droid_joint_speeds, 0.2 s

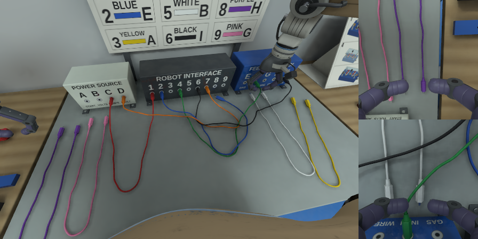R joints 126 37 -132 77 -75 29 40, 461 -399 49, 0 0 -100, 9 100 0, 22, tips 0 -19 130, 0 19 131. L joints 149 45 -128 117 -78 34 62, 345 340 126, 0 0 -100, 0 100 0, 23, tips 0 20 131, 0 -19 131. Torso joints 375. Base. Camera 108 -13 415, 59 -11 -80, -18 -98 0

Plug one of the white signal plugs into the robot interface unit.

[0.04, 0.13, 0.06, 0.26, -0.01, -0.11, 0.13, 0.84, 0.000, 0.000, 0.000, 0.000, -0.007, -0.003, 0.00, 0.00, 0.00, 0.00, 0.00, 0.00, 0.00, 0.82, 0.000, 0.000, 0.000, 0.000, 0.000, 0.000, 0.000, 0.000, 0.000, 0.00]
